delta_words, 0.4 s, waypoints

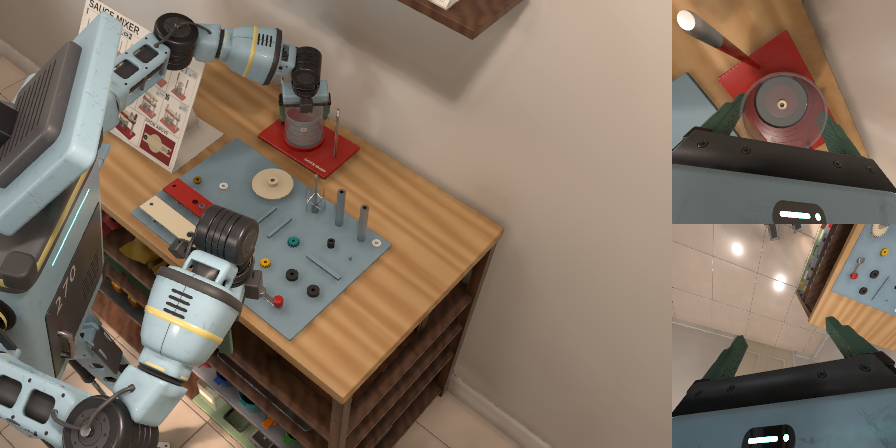R -111 1052 670, 0 100 0, 15 -1 99, 110. L -16 1357 1478, -2 97 26, 99 -1 10, 99. Base. Camera 1450, 4 77 63, 100 -5 0

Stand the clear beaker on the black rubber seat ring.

R right 0 L down 3 close 9 B500500500
